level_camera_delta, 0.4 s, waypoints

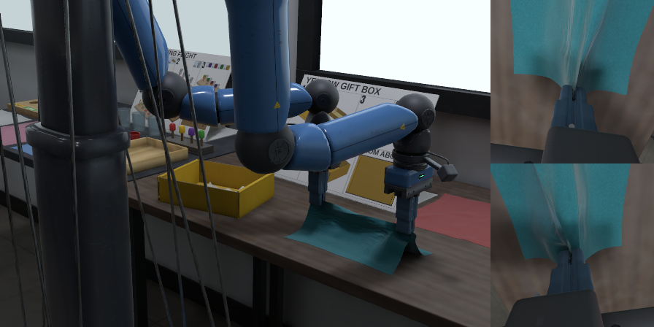R 316 481 1180, 1 100 0, 70 -1 71, 2. L 160 481 1334, 1 100 0, -71 1 -70, 2. Base. Camera 553, 0 29 96, 100 -1 0

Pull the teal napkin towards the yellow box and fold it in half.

R495425497500507500502 L505424506500507500502 B500500500
